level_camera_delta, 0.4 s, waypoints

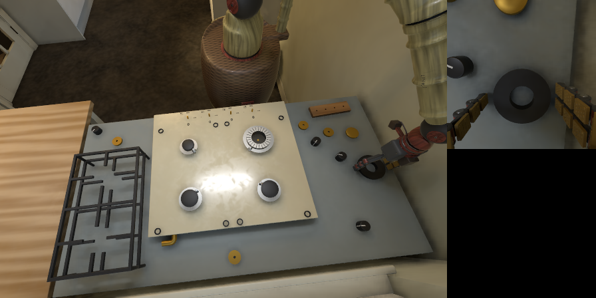R 532 729 261, 0 100 0, 99 0 13, 113. Base. Camera 747, -3 91 42, 100 4 0

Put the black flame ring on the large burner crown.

R500500500500500500474 B500500500
